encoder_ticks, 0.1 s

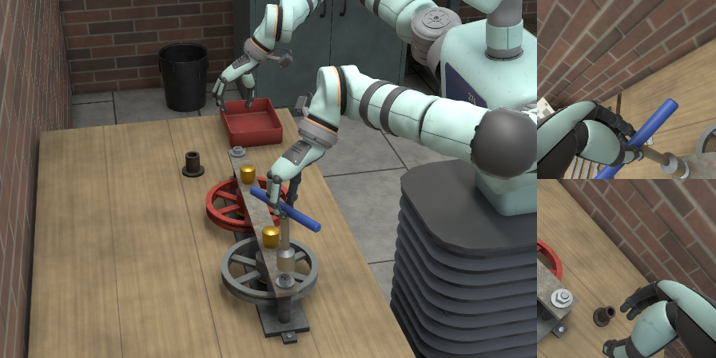R joints 87 92 -76 122 87 -69 79, 507 -299 172, 0 0 -100, 100 0 0, 39, tips 13 13 104, 18 65 105, 3 65 105. L joints 118 73 -92 116 109 -104 130, 517 223 253, 0 -1 -100, -86 -51 0, 10, tips 14 -30 106, 20 -53 107, 3 -52 107. Torso joints 216. Base. Camera 768 1246 970, -18 -83 -53, -98 21 0
3032,3096,1188,3434,3036,1264,2945,39,13,13,104,18,65,105,3,65,105,3386,2882,1003,3366,3286,865,3530,10,14,-30,106,20,-53,107,3,-52,107,216,0,0,2048

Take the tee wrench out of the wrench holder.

3032,3097,1188,3434,3036,1265,2945,39,13,14,104,19,65,105,3,65,105,3380,2882,1001,3372,3277,869,3535,0,14,-58,94,18,-40,104,4,-40,101,216,0,0,2048
